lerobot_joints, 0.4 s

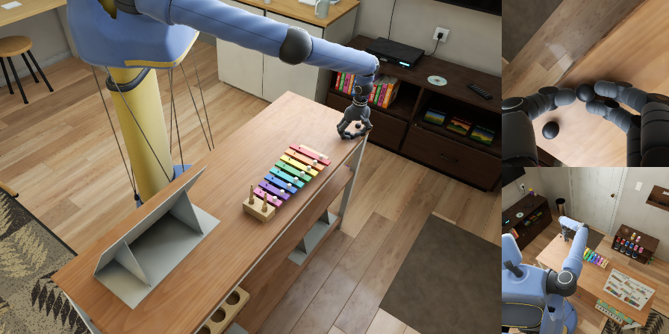R joints 80 9 -113 57 -64 4 -58, 912 -41 7, 0 -1 -100, -95 -31 0, 18, tips 0 -24 159, 15 22 160, -15 11 161. Torso joints 862. Base. Camera 700 -1465 1131, -13 71 -70, 98 18 1
{"j1.pos": 79.7, "j2.pos": 9.5, "j3.pos": -112.8, "j4.pos": 56.7, "j5.pos": -64.3, "j6.pos": 3.8, "j7.pos": -57.7, "grip.pos": 12, "thumb_x.pos": 0.0, "thumb_y.pos": -24.3, "thumb_z.pos": 159.0, "index_x.pos": 15.2, "index_y.pos": 21.7, "index_z.pos": 160.4, "middle_x.pos": -15.2, "middle_y.pos": 11.4, "middle_z.pos": 160.7, "t1.pos": 862.2, "forward.pos": 0.0, "left.pos": 0.0, "turn_left.pos": 0.0}

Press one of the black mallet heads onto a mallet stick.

{"j1.pos": 79.7, "j2.pos": 9.5, "j3.pos": -112.8, "j4.pos": 56.7, "j5.pos": -64.3, "j6.pos": 3.8, "j7.pos": -57.7, "grip.pos": 0, "thumb_x.pos": 0.0, "thumb_y.pos": -18.9, "thumb_z.pos": 156.6, "index_x.pos": 15.2, "index_y.pos": 18.3, "index_z.pos": 158.4, "middle_x.pos": -15.2, "middle_y.pos": 9.0, "middle_z.pos": 158.1, "t1.pos": 862.2, "forward.pos": 0.0, "left.pos": 0.0, "turn_left.pos": 0.0}
